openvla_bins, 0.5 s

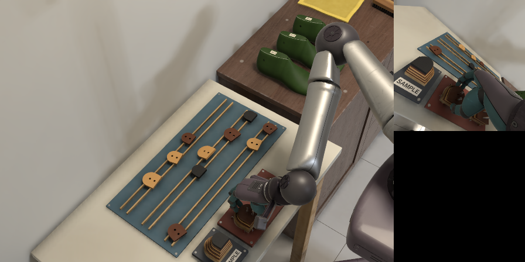R 128 204 1312, 5 61 79, -79 -46 41, 44, tips 15 16 124, 24 75 125, 6 76 125, -10 43 56, -22 42 51. Base. Camera 1211, -6 -62 -78

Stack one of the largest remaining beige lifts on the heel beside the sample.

119 98 96 128 128 128 132 128 127 128 128 130 128 128 130 128 128 127 132 128 127 132 128 128 128
